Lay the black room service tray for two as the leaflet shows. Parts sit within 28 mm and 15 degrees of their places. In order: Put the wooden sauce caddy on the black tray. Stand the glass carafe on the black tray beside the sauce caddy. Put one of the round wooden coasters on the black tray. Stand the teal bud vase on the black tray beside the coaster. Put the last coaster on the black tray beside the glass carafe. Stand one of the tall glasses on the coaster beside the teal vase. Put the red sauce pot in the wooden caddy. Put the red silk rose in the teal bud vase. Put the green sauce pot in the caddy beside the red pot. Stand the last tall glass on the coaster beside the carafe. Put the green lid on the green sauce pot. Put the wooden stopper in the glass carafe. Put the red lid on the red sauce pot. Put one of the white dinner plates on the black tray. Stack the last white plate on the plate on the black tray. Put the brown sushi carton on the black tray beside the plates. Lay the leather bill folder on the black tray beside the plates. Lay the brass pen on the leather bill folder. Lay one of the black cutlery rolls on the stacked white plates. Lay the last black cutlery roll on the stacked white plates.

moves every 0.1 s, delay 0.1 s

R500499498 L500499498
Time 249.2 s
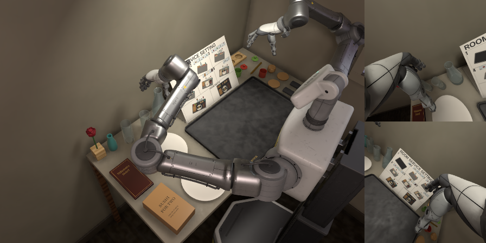C551 R589726539500600500418500557104t509490633i525612635m507613635r489613631e687711540 L472741487500600500582500442103t509510633i525388635m506387635r489387631e470717389

R494498489495499503500
R484497473488496508500
R476494460481495513500
R472489452476495516500
R473484450472496516500
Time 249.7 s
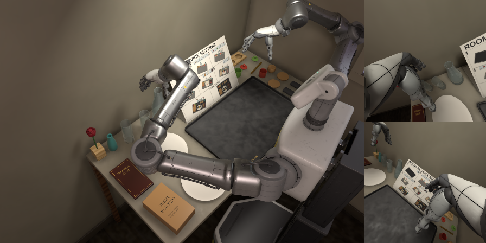C551 R579724524486596476415500552104t509490633i525612635m507613635r489613631e686711542 L472741487500600500582500442103t509510633i525388635m506387635r489387631e470717389

R475478449469496516500e495503503
R478472453467498516500
R481467457465499515500
R484463463465500513500
R486460470464500511500
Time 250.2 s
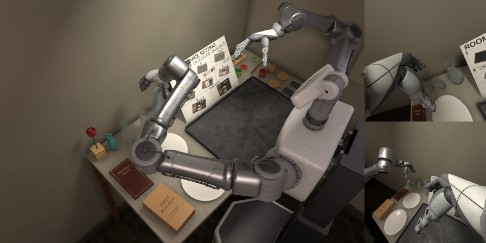C551 R567708500466562429412507547104t509490633i525612635m507613635r489613631e683714544 L472741487500600500582500442103t509510633i525388635m506387635r489387631e470717389

R487457477464501510500e491510505
R489456483464501508500e491509505
R491456489463502507500e491512505
R492456495463502506500
R492458502463501505500
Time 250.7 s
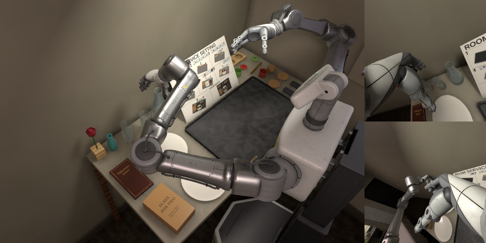C551 R561684492460503409411523540104t509490633i525612635m507613635r489613631e678718546 L472741487500600500582500442103t509510633i525388635m506387635r489387631e470717389

R491460507463501503500
R490462512463501502500
R491464516464501501500
R491468520464500500500
R490472523463499499500
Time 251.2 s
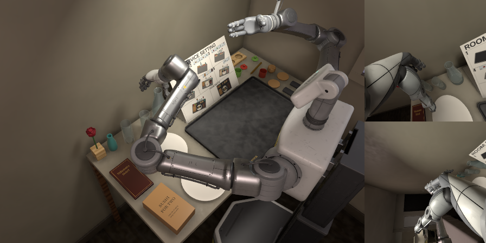C551 R556663501459447425411541520104t509490633i525612635m506613635r489613631e670726550 L472741487500600500582500442103t509510633i525388635m506387635r489387631e470717389

R487477527463499498500
R486481529463499497500
R484486531464499496500
R483491531465499496500
R482496532465498495500
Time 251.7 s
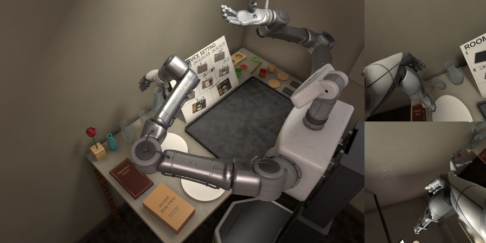C551 R548653519457415471413548488104t509490633i525612635m506613635r489613631e661732553 L472741487500600500582500442103t509510633i525388635m506387635r489387631e470717389

R480501531464498494500
R478507530465498493500
R476512529465498493500e477511504
R475517527465498492500e477513504
R473522524465498491500e478509504
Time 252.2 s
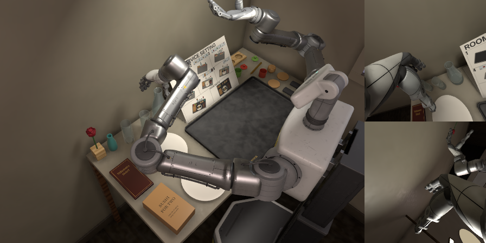C551 R535658538447419524420539455104t509490633i525612635m506613635r489613631e651737555 L472741487500600500582500442103t509510633i525388635m506387635r489387631e470717389

R472526521466498490500e478506503
R472530518466498490500e477506502
R472535513466498489500e476505501
R472539509466498488500
R472542504466498487500
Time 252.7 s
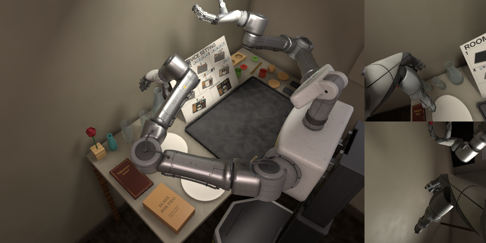C551 R520676549434457561427518434104t509490633i525612635m506613635r489613631e639740556 L472741487500600500582500442103t509510633i525388635m506387635r489387631e470717389

R472545499467499486500
R474547492468499484500
R476549487468500483500
R479550482469500482500
R481552476470500481500e471505497
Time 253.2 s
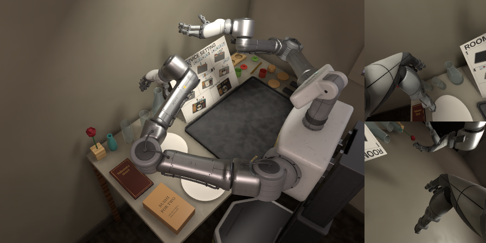C551 R506705546430516569430497429104t509490633i525612635m506613635r489613631e627741556 L472741487500600500582500442103t509510633i525388635m506387635r489387631e470717389

R485552471471501480500e470505496
R489551467472501478500e471503496
R493547463474501478500
R497544461477501477500
R501538462480502478500
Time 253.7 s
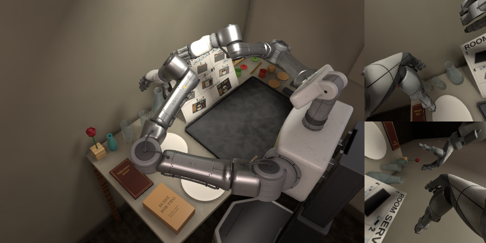C551 R501733528448570550425492434104t509490633i525612635m506613635r489613631e612743553 L472741487500600500582500442103t509510633i525388635m506387635r489387631e470717389

R503531465483501480500
R505526468486501483500
R506523471489501484500
R506515479493501489500
R503506489496500495500 L501499499
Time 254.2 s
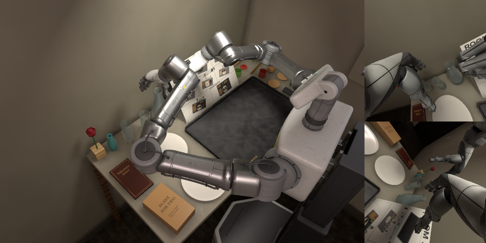C551 R504748513473591532422500437104t509490633i525612635m506613635r489613631e603742551 L472741487500600500582500442103t509510633i525388635m506387635r489387631e470717389

hold
hold
hold
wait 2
R501498499
hold
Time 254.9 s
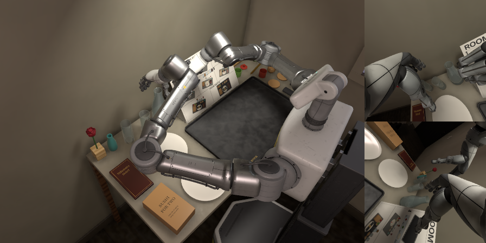C551 R504748512474592531422499437104t509490633i525612635m506613635r489613631e603742551 L472741487500600500582500442103t509510633i525388635m507387635r489387631e470717389

hold
hold
B499495495
B497482481
B494466465
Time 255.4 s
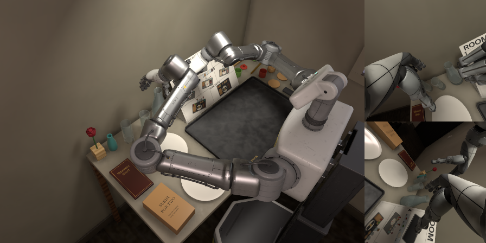C551 R508748515475591532421500439104t509490633i525612635m506613635r489613631e608742553 L474741490501600501581500441103t509510633i525388635m506387635r489387631e471717394

R507499505 B491454452
B489449447
B490452450
B492463461
B496480478
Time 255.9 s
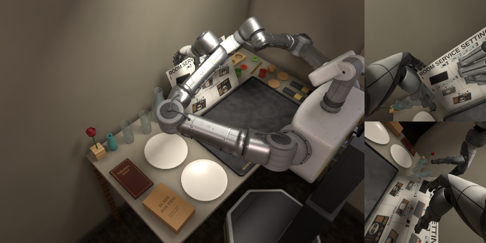C551 R550748550480592535412498453104t509490633i525612635m506613635r489613631e651742568 L513741531499600499569500428103t509510633i525388635m506387635r489387631e490717434

hold
hold
hold
hold
hold
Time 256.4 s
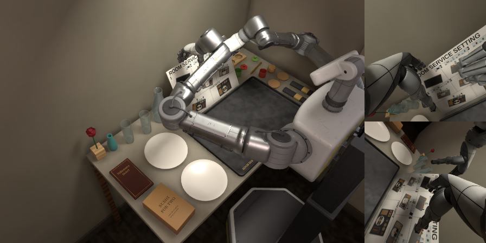C551 R549748549481591536411500454104t509490633i525612635m506613635r489613631e654742568 L512741531501600500569500427103t509510633i525388635m506387635r489387631e491717436

hold
hold
hold
hold
Ri498500500m499491500r500498500
